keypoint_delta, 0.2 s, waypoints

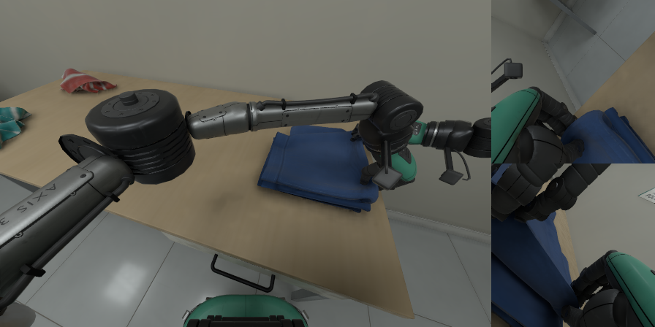R 346 329 383, -23 80 56, -85 -44 28, 4, tips 15 41 123, 18 60 126, 4 58 126, -12 55 121, -28 57 110. L 292 326 228, -2 96 28, -95 -11 30, 1, tips 16 -44 122, 21 -61 126, 3 -59 126, -13 -56 122, -28 -57 109. Base. Head 0 35. Camera 1196, 0 75 66, 100 0 0

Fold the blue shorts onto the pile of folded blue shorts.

R500500500506502499494496503t500492501i503500499m501501499r500505500l500505500 L500500500490499503510502496t499512503i500502499m501499499r500496500l500496500 B500500500
